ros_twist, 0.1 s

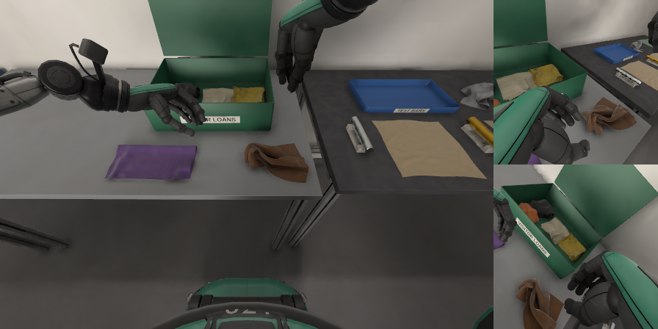R 462 -76 291, 0 1 -100, 96 29 0, 12, tips 15 34 124, 21 60 125, 4 60 125, -13 61 122, -27 63 109. L 468 120 183, -26 -66 -71, -93 37 0, 30, tips 15 -25 124, 21 -69 125, 4 -69 125, -13 -70 121, -28 -72 109. Base. Head 0 46. Camera 139 0 474, 59 0 -81, 0 -100 0

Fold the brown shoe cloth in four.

right_twist: {linear: {x: -0.018, y: -0.020, z: -0.123}, angular: {x: 0.00, y: -0.05, z: 0.59}}
right_gripper: {position: 0.016}
right_thumb: {thumb_x: 0.000, thumb_y: -0.016, thumb_z: 0.000}
right_index: {index_x: 0.000, index_y: 0.017, index_z: 0.000}
right_middle: {middle_x: 0.000, middle_y: 0.017, middle_z: 0.000}
right_ring: {ring_x: 0.000, ring_y: 0.021, ring_z: 0.000}
right_little: {little_x: 0.000, little_y: 0.014, little_z: 0.000}
left_twist: {linear: {x: 0.000, y: 0.000, z: 0.000}, angular: {x: 0.00, y: 0.00, z: 0.00}}
left_gripper: {position: 0.030}
left_thumb: {thumb_x: 0.000, thumb_y: 0.000, thumb_z: 0.000}
left_index: {index_x: 0.000, index_y: 0.000, index_z: 0.000}
left_middle: {middle_x: 0.000, middle_y: 0.000, middle_z: 0.000}
left_ring: {ring_x: 0.000, ring_y: 0.000, ring_z: 0.000}
left_little: {little_x: 0.000, little_y: 0.000, little_z: 0.000}
cmd_vel: {linear: {x: 0.000, y: 0.000}, angular: {z: 0.00}}
head: {pan: 0.00, tilt: 0.00}
